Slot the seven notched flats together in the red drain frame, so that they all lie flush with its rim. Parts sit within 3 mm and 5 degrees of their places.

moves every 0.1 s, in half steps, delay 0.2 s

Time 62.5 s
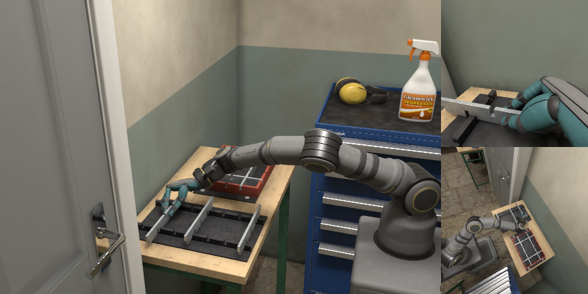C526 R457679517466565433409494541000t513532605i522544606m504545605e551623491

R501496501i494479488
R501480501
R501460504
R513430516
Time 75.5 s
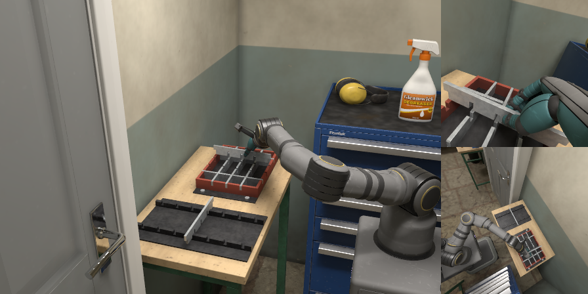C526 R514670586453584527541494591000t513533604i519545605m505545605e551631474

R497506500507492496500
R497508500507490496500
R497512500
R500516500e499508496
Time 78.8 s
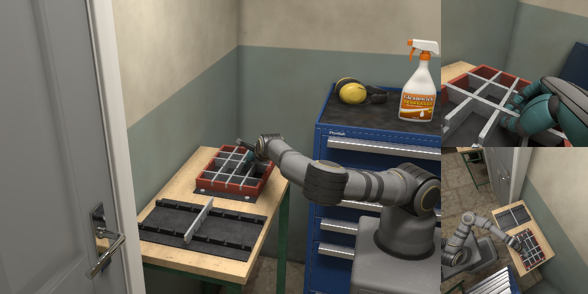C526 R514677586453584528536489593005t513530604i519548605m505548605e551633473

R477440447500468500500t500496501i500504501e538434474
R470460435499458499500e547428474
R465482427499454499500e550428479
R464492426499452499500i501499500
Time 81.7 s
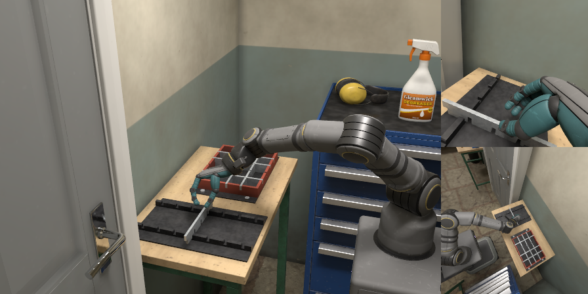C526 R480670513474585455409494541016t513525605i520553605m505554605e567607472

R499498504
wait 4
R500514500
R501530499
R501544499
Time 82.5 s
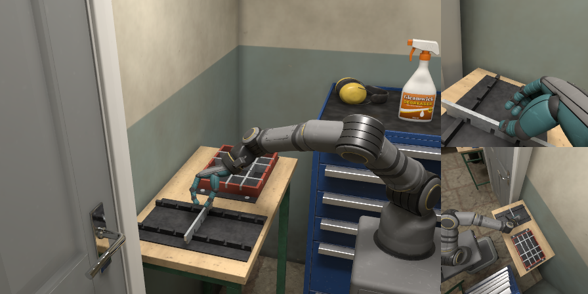C526 R480670514474585455409494541016t513525605i520553605m505554605e567607472

R501548501t500504500i500497500m500497500
R501538501503500500500t500506500i500495500m500495500
R500524503i500494500m500495500
Rt500506500i500494500m500494500
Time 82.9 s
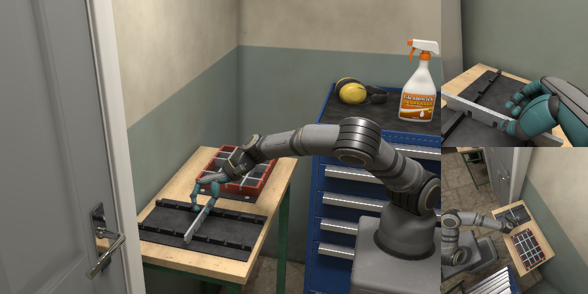C526 R480676513474585454409494541013t513526605i520552606m505553606e565609472

R500504500500500500500t500505500i500494500m500494500
R500502500t500501500i500494500m500494500
Rt500503499i499498499m500499499
Rt502519492i497491496m499492495
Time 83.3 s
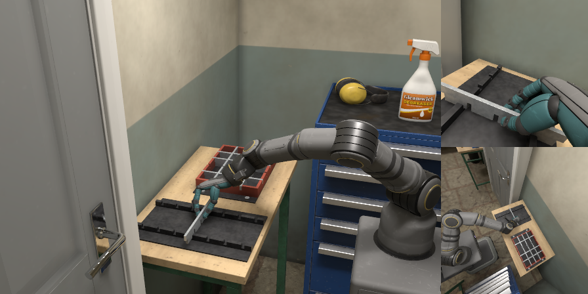C526 R480678513474586455409493541003t513530605i521546606m505547606e564610472

Rt504534482i495485492m499486491
Rt507541472i494480488m498481487
Rt507539474
Rt507539474i493480489
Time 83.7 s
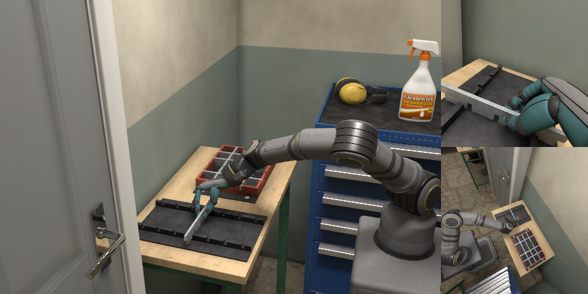C526 R480679513474586455409494541000t513532604i522544605m504545605e564610472

R500496503
R500478503m498481488
R501458504500502500500e514486495
R510434516499512501500e528476492
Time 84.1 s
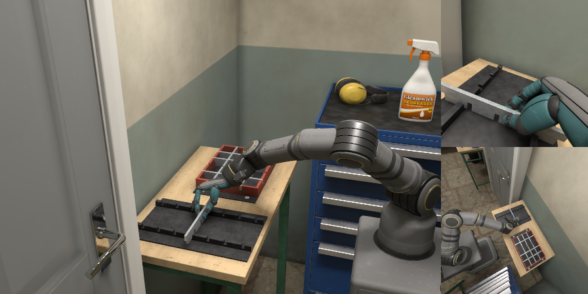C526 R480679513474586455409494541000t513533604i520545605m506546605e564610472

R518422533499524501500e537470489
R528432548499536501500
R532454558499544501500i495478488
R535476564499548501500
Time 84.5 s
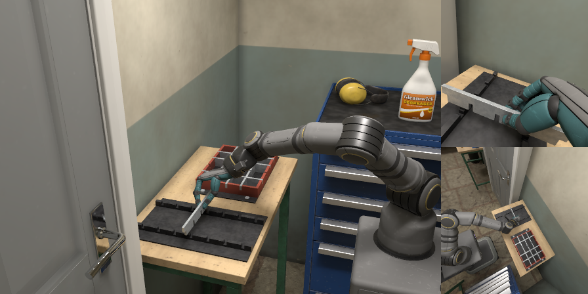C526 R482669516470585457412493548000t513533604i520545606m505545605e570605471

R535490567500550503500
R536496568500550503500
R537498567500550503500e506506480
R537498567499550501500
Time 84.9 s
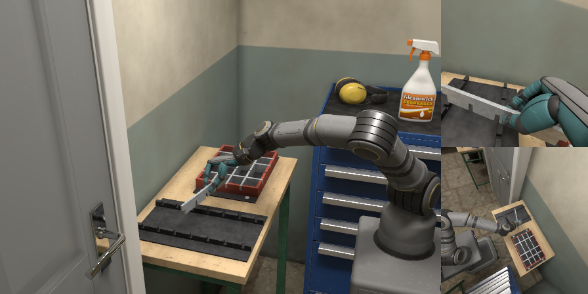C526 R487665527459585466428493569000t513533604i520545606m505545605e573603468

R537498567499550501500
R537498567499550501500
R535498567500550503500
R535498567500550503500
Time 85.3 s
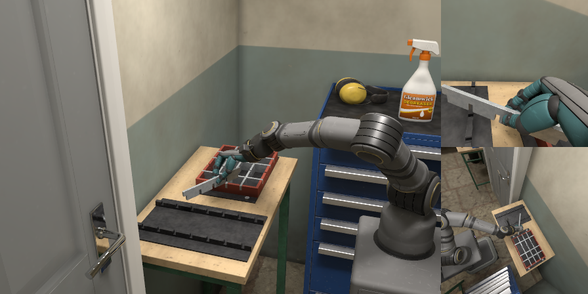C526 R492665538450584479450493587000t513533604i520545606m505545605e574605466

R533498565500550503500
R535498564500552503500e472542480
R533498565500552503500e465552478
R535500567500552503500e456564481
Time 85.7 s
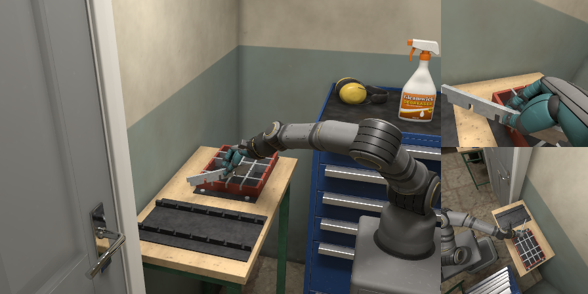C526 R498665549445583493477493597000t513533604i520545606m505545605e571608463

R535500567499552501500e453570487
R535502567499550501500e451576492
R533504565500550503500
R532508564500550503500
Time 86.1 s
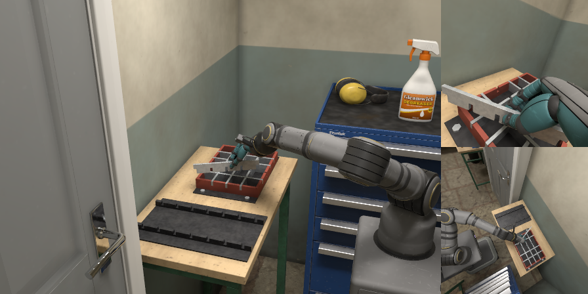C526 R503665560445583509505493600000t513533604i520545606m505545605e564619461

R530514560500548503500t506538475
R526520550500538503500
R519522537500528503500
R512518521500516500500
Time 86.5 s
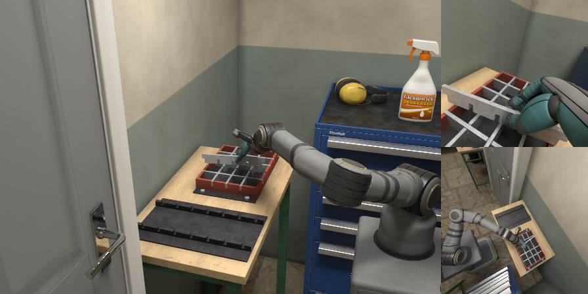C526 R508667571448582523532494594000t513533604i520545606m505545605e557631463

R504510510500508500500
hold
hold
R501498501
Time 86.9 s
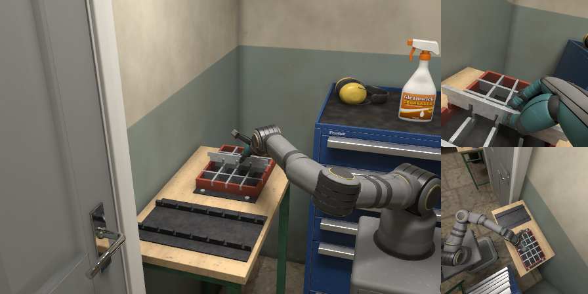C526 R510669574450582528541494591000t513533604i520545606m505545605e555634464

hold
R501502501503498500500
R500508500507496499500
R500514500507496499500
R500518500
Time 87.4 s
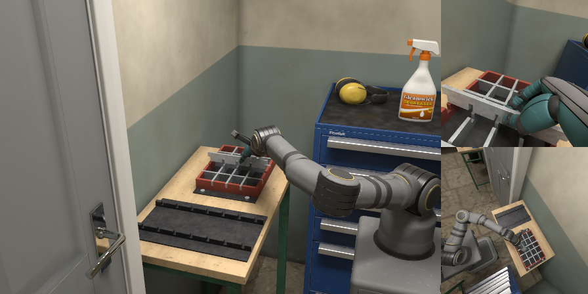C526 R510670575450582529540492591000t513533604i520545606m505545605e555634464

R500520500503498500500
R500522500
R500518500
hold
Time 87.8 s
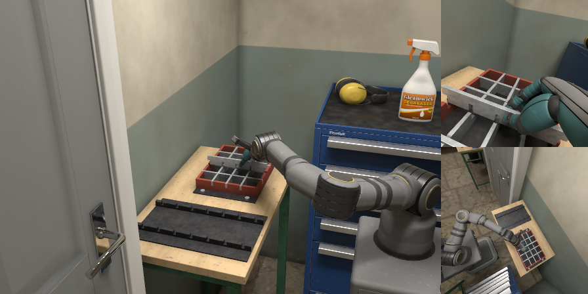C526 R510673574450581530539490592000t513533604i520545606m505545605e555636463

hold
R501500501
hold
hold
R500500503
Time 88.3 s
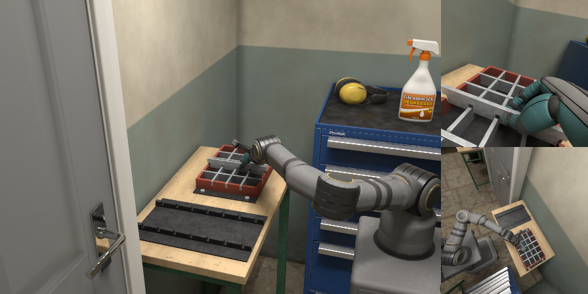C526 R510675574450581530539490592000t513533604i520545606m505545605e555636463

R500502503499500499500
R500506503
R500510503
R500512500
R500512500
R501512501
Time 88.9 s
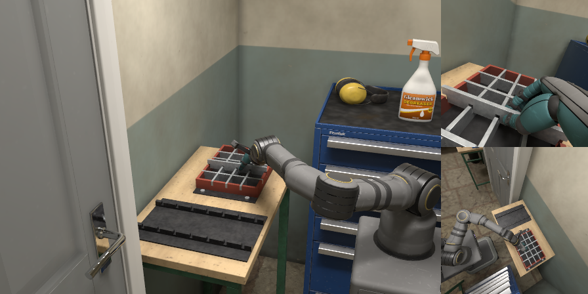C526 R510676575451582530539490592000t513533604i520545606m505545605e554636464

R501514501
R500514503500502500500
R501512501
R501510501
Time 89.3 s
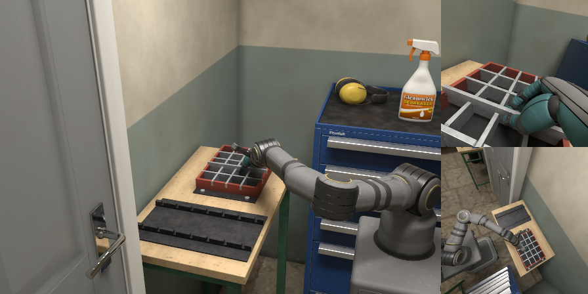C526 R510679575451582530539490592000t513533604i520545606m505545605e554637463

hold
hold
Rt506537476i494478487
hold
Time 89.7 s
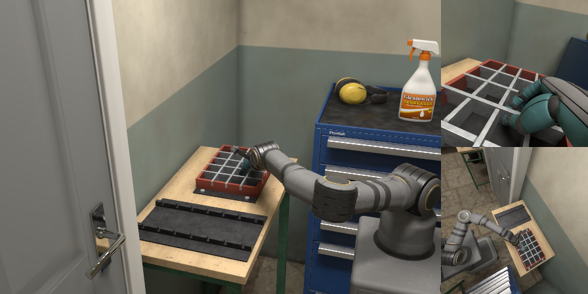C526 R510680575451582530540490591000t513533604i520545606m505545605e554638463

hold
Rt502523489i496487494m499489494
Rt500502500i499499500m500499500
R500500503t500499500i500501500m500501500
R501496501t500499500i501502500m501502500
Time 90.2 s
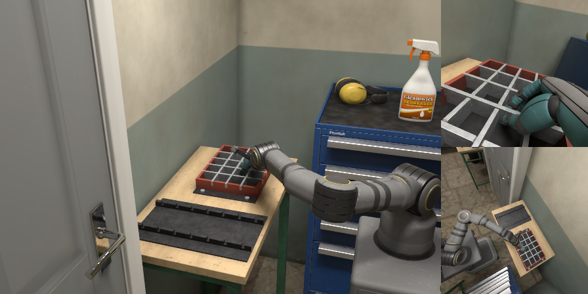C526 R510680575451582530540490591000t513533604i520545606m504545605e554638464

R500484503t500499499i500502499m500502499
R501462501t500499500i500503500m500503500e501496499
R507432496t500494499i500507500m500506500
R517408486t500497499i500504500m500503500
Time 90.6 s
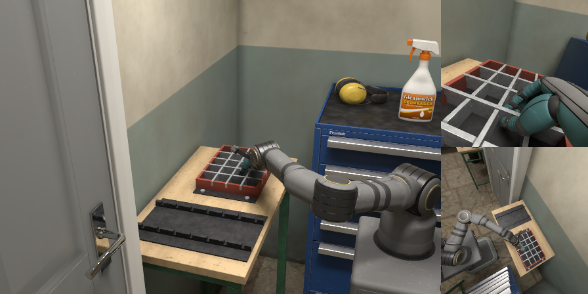C526 R510679575451582530540490591005t513530604i520548605m505548605e554637464

R531396475t500492500i500507500m501507500
R546394464t500491500i500509500m501509500
R554400458t500492501i500508500
R556410457m500505500
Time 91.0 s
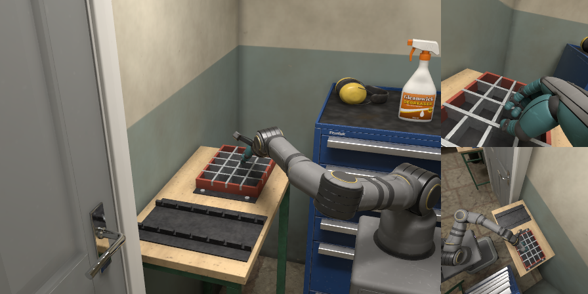C526 R513664572451582530540490591017t512524604i520554605m505554605e558632460

R549428464e533486468
R536448474
R521470485
hold
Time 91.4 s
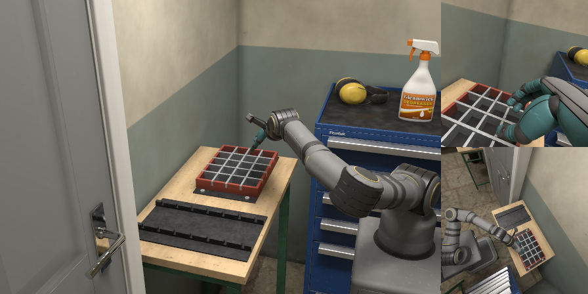C526 R522650565451582530540490591030t512518605i520561605m505561605e564628454

hold
hold
hold
hold
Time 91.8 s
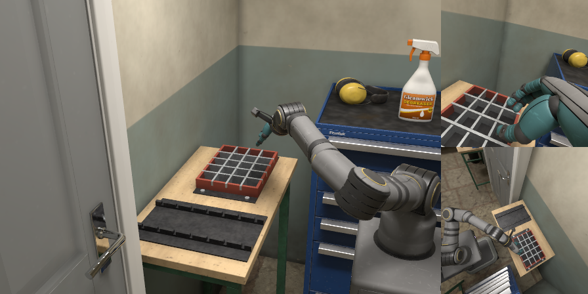C526 R523648564451582530540490591030t512518605i520561605m505561605e565628453

hold
hold
hold
hold
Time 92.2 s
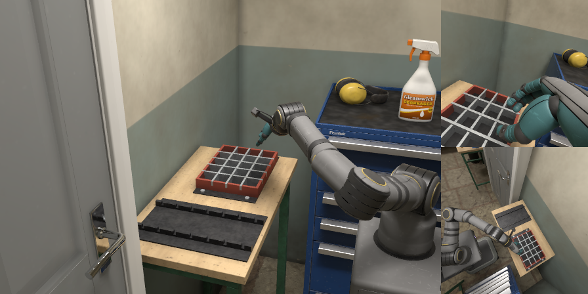C526 R523648564451582530540490591030t512518605i520561605m505561605e565628453

hold
hold
hold
hold
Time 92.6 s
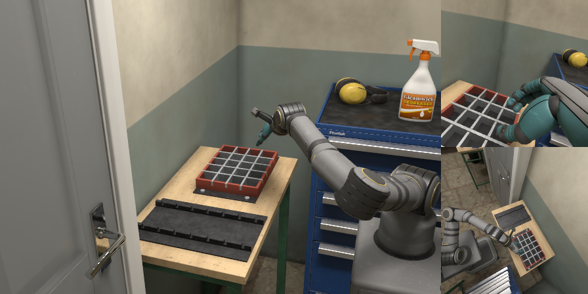C526 R523648564451582530540490591030t512518605i520561605m505561605e565628453

done
